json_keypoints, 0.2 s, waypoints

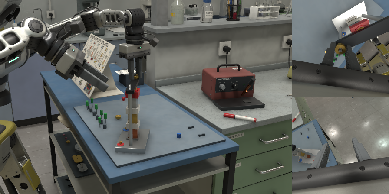R 459 -243 343, 77 14 -62, 18 -98 0, 55. L 506 123 255, 0 0 -100, -69 -73 0, 25. Base. Camera 627 -1059 607, -6 94 -34, 100 7 0
{"right": {"points": [366.3, -259.3, 417.5, 452.6, -206.1, 343.2, 465.8, -279.7, 343.5]}, "left": {"points": [505.0, 123.4, 375.2, 490.3, 107.0, 255.1, 520.8, 139.5, 255.2]}, "base": [0.0, 0.0, 0.000]}

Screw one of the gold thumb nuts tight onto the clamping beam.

{"right": {"points": [366.2, -259.3, 417.3, 452.4, -206.2, 342.9, 465.6, -279.8, 343.2]}, "left": {"points": [504.9, 123.7, 375.0, 487.7, 116.3, 255.0, 522.9, 130.4, 255.1]}, "base": [0.0, -0.1, 0.000]}
